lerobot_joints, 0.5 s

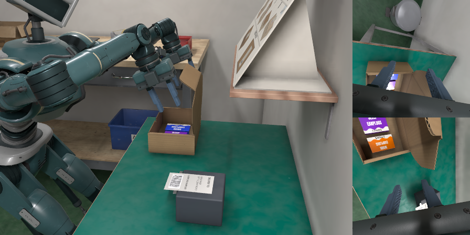R joints 112 40 -90 110 -91 89 -20, 478 -137 197, 40 1 -91, 91 0 40, 43. L joints 89 55 -68 114 80 -95 -33, 482 228 161, 39 -5 -92, 92 2 39, 66. Torso joints 269. Base. Camera 647 -1087 568, -14 91 -39, 99 15 -1
{"right_j1.pos": 112.3, "right_j2.pos": 40.2, "right_j3.pos": -89.8, "right_j4.pos": 109.9, "right_j5.pos": -91.2, "right_j6.pos": 89.2, "right_j7.pos": -20.2, "right_grip.pos": 39, "left_j1.pos": 88.9, "left_j2.pos": 55.2, "left_j3.pos": -67.9, "left_j4.pos": 113.8, "left_j5.pos": 80.1, "left_j6.pos": -94.5, "left_j7.pos": -33.5, "left_grip.pos": 60, "t1.pos": 269.3, "forward.pos": 0.0, "left.pos": 0.0, "turn_left.pos": 0.0}

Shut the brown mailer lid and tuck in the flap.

{"right_j1.pos": 109.2, "right_j2.pos": 32.0, "right_j3.pos": -92.9, "right_j4.pos": 85.1, "right_j5.pos": -92.8, "right_j6.pos": 84.3, "right_j7.pos": -36.6, "right_grip.pos": 60, "left_j1.pos": 95.2, "left_j2.pos": 41.5, "left_j3.pos": -72.0, "left_j4.pos": 87.7, "left_j5.pos": 76.3, "left_j6.pos": -94.9, "left_j7.pos": -46.7, "left_grip.pos": 60, "t1.pos": 268.5, "forward.pos": 0.0, "left.pos": 0.0, "turn_left.pos": 0.0}
